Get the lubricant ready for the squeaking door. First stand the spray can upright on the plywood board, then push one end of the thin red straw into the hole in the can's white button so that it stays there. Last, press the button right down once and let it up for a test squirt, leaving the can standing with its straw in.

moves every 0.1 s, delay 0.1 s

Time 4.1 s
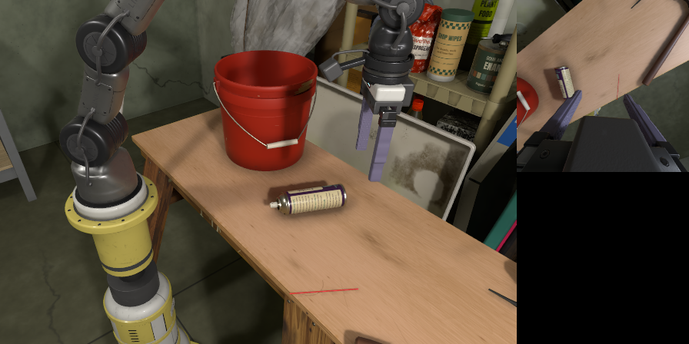C535 R548591385500600500503500400080e478511395

hold
R498502503
R496506507500499499500
R492512514500497497500
R488518522500496496500
R484523529501496495500
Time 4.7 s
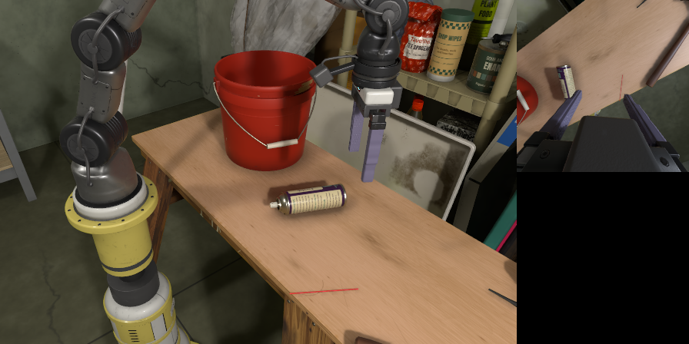C535 R545595389503600500506500400080e475510396

R482526533501495494500
R481528535501494494500
R480528535501494494500
R480528535501494494500
R480528535501494494500
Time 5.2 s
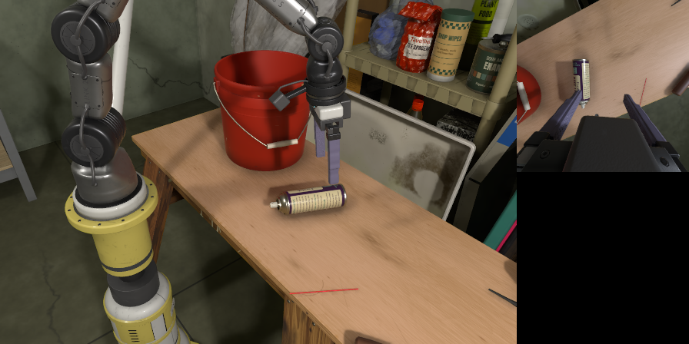C535 R535609406513599502515500401080e466507403

R483528532501495494500
R487528527501496495500
R492524519501497497500
R498518509
R501510503
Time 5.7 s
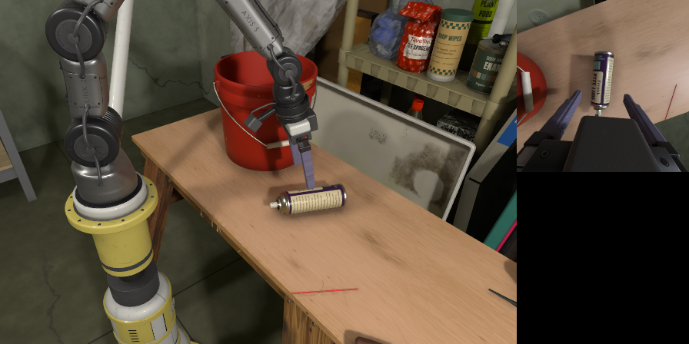C535 R527625422522597505523499403080e465509409

hold
hold
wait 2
R501506500
R503514500
R505522501
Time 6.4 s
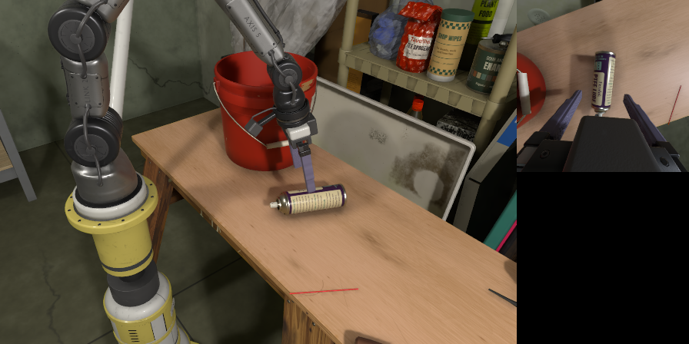C535 R528627422522597505523500403080e468510410

R507528502
R506531502
R506529501
R505522501
R504515501
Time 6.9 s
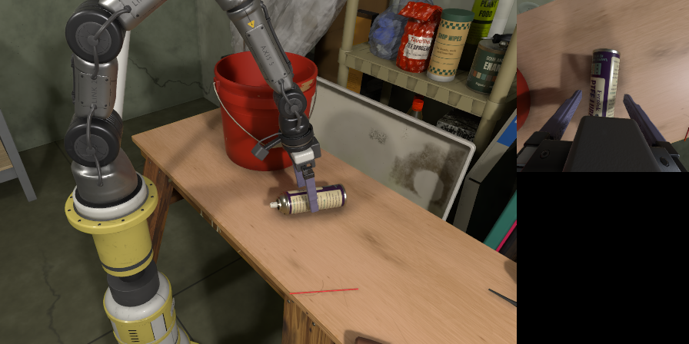C535 R531642423522598505523500403080e479519412

R501508500
hold
R500500500
hold
R500500500500500500460
R500500500500500500460
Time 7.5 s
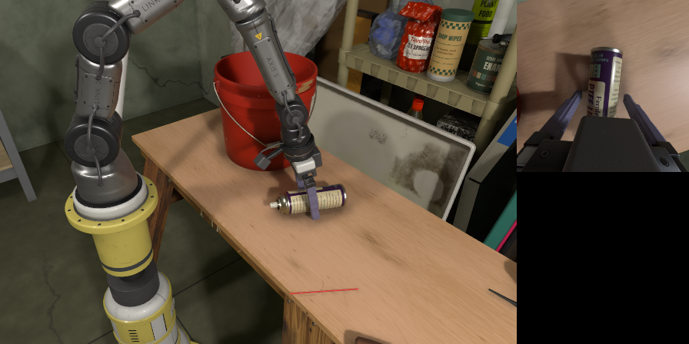C535 R532646423522597505523500403080e483522413

R500500500500500500460
R500500500500500500460
R500500500500500500490
R500500500500500500490
R500500500500500500490
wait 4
R500493500500500502500
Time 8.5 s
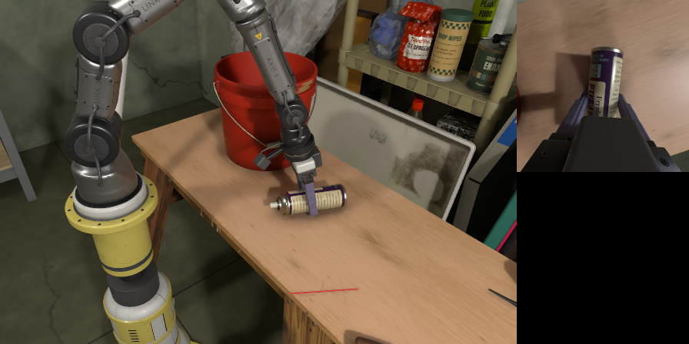C535 R532646423522597505523500403052e483522413

R498487500499499505500
R494480498497498512500
R489475495495497518500
R485475493494496522500
R482478492493496523500
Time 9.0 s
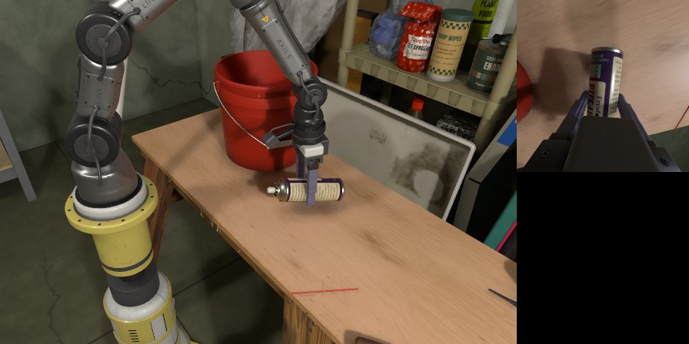C535 R528637421500600500527500404052e481518412

R481481492493496523500
R482483492493496524500
R483486492492495524500
R483487492492495523500
R483489493491496523500
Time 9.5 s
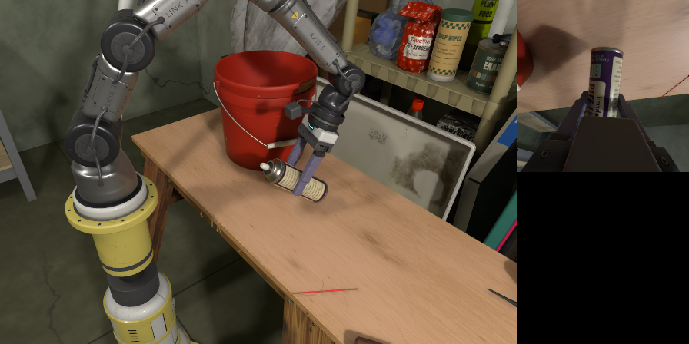C535 R518627417458589484535500406052e490523415

R483491493491496523500
R484493493491496523500
R485495493490496523500
R484499493490496523500
R485501493490495522500
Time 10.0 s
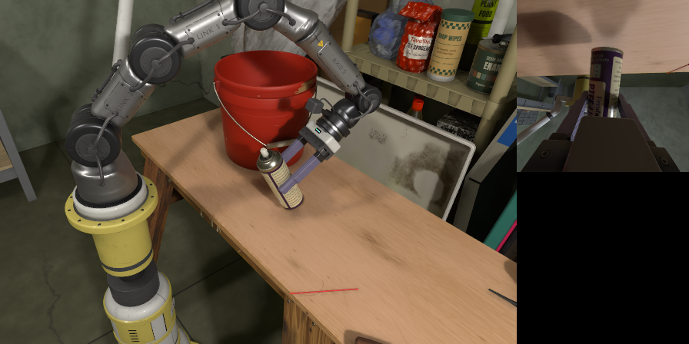C535 R511624413430563467542499409052e502536420

R486504493490496521500
R487507494490496520500
R490506496492497515500
R494504497495498509500
hold
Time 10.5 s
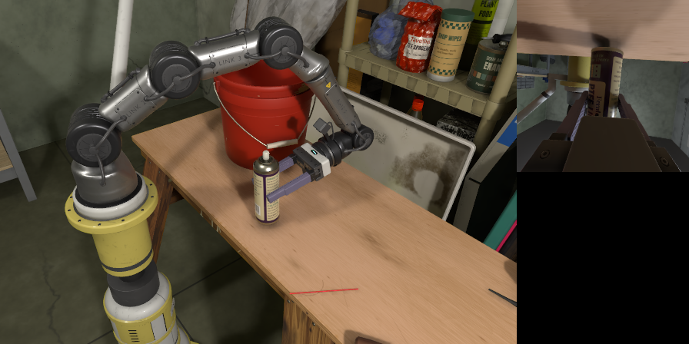C535 R503626410415525453549500413052e510555426

hold
R500500500500500500500
hold
hold
hold
R500503500
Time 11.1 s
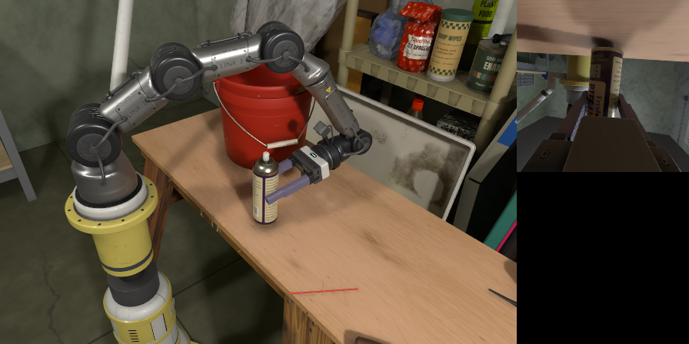C535 R503627410415523452549500413052e511557426

R500507500
R500509500
R500508500
R500505500
hold
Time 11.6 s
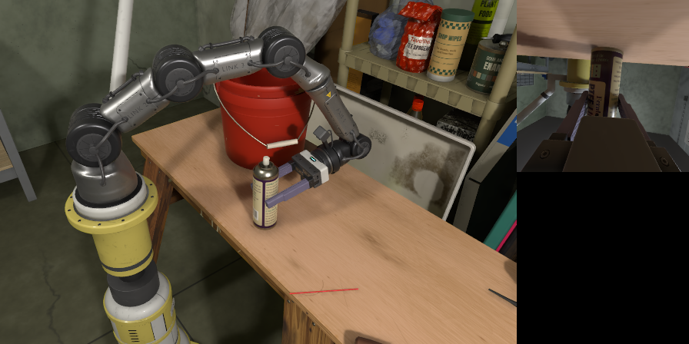C535 R503629410415522452549500413052e512559426

hold
R500505500500500500528
hold
hold
hold
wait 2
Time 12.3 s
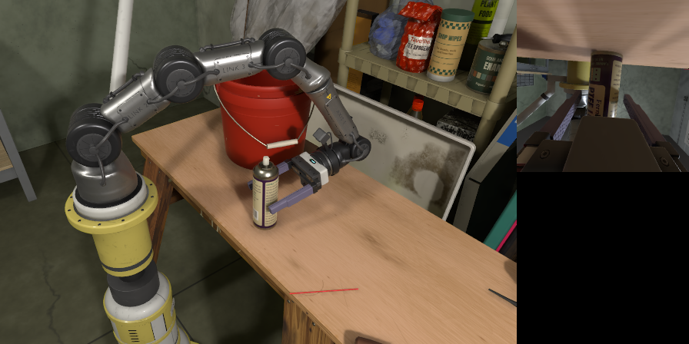C535 R503630410415522452549500413080e512560426

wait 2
R503500501501500498500
R508500504504500494500
R517499509507500486500
R528498515511501478500
R532499513512506473500
R529500504510514472500
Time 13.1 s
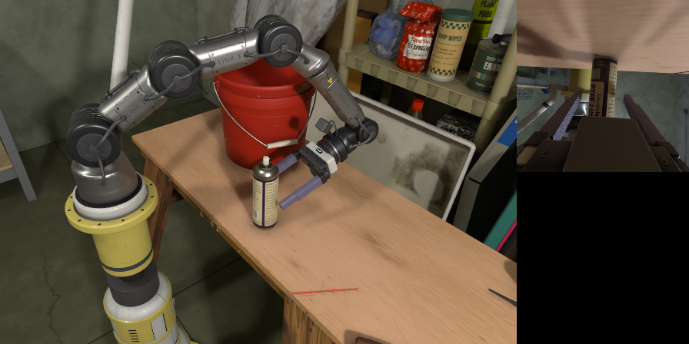C535 R510630414422544456549500413080e509552426

R522502494507521473500
R517503486504526476500
R514503482503530478500
R514503481501532479500
R514503482499532482500
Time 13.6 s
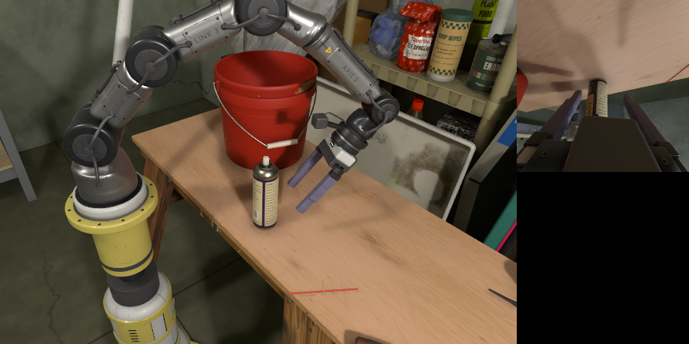C535 R522631410443581492508495400080e502534409

R513503482497533484500
R512503482495534487500
R511502483493534489500
R510502484493535491500
R510502484493536493500
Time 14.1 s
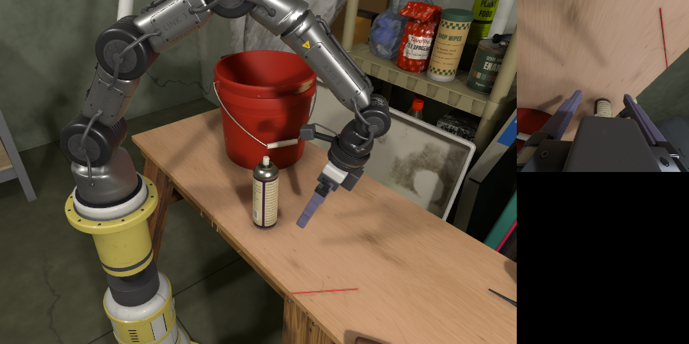C535 R529633400471595513445495417080e493525396

R510503483493536494500
R510502483493536494500
R510502483493536496500
R509503482494536497500
R508504482495536498500
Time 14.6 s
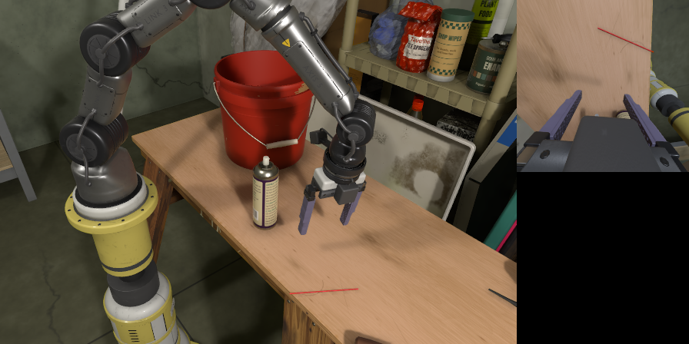C535 R535634391493599513404496472080e488522392

R508503481495537499500
R509503481496537500500
R509504482497537501500
R507504482497538501500
R507504482497538501500
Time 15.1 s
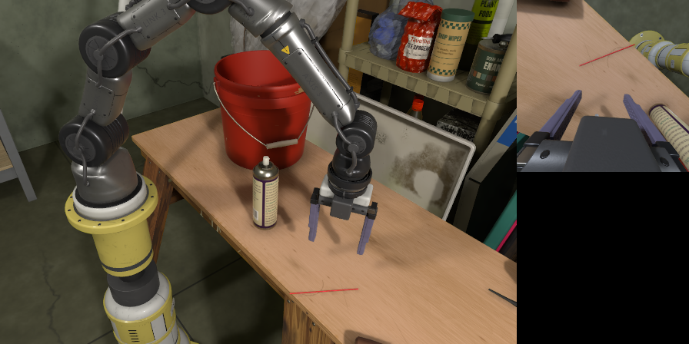C535 R540636381501600507409498541080e488523388

R508504482498537501500
R507504481498537502500
R507504482498536502500
R506504484498533501500
R505503487498527500500
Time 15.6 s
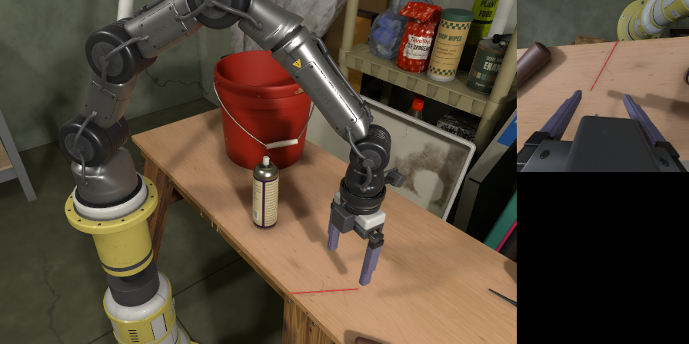C535 R544638371500600502457499590080e492526384

R503502491499518500500
R502501496500510501500
hold
R500500500
hold
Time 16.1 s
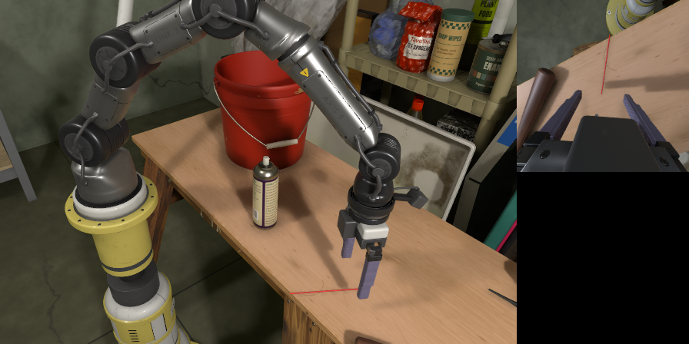C535 R546639367500600500486500599080e493529382

hold
R500505500500500500460
R500511500500500500460
R500515500500500500460
R501516500500500499460
R501514500500500499470
